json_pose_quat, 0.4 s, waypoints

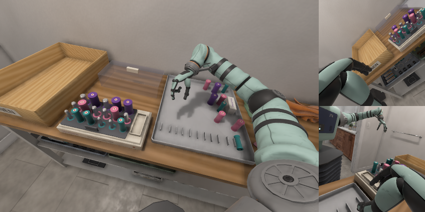R 460 -309 955, -51 24 -83, 19 97 16, 27, tips 12 12 104, 13 66 105, 6 37 62. L 439 431 1094, 0 0 -100, -87 50 0, 81, tips 13 10 103, 18 -89 104, 3 -90 105. Base. Head -27 37. Camera 176 -39 1298, 58 -36 -73, -44 -89 9
{"right": {"position": [0.460, -0.309, 0.955], "rotation": [0.274, -0.071, -0.953, -0.105], "gripper": 0.027, "thumb": [0.012, 0.012, 0.104], "index": [0.013, 0.066, 0.105], "middle": [0.006, 0.037, 0.062]}, "left": {"position": [0.439, 0.431, 1.094], "rotation": [0.001, -0.501, 0.865, -0.001], "gripper": 0.081, "thumb": [0.013, 0.010, 0.103], "index": [0.018, -0.089, 0.104], "middle": [0.003, -0.090, 0.105]}, "base": [0.000, 0.000, 0.000], "head": [-0.472, 0.642]}

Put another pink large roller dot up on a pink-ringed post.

{"right": {"position": [0.378, -0.430, 0.956], "rotation": [0.143, 0.089, -0.984, -0.052]}, "left": {"position": [0.438, 0.431, 1.094]}}
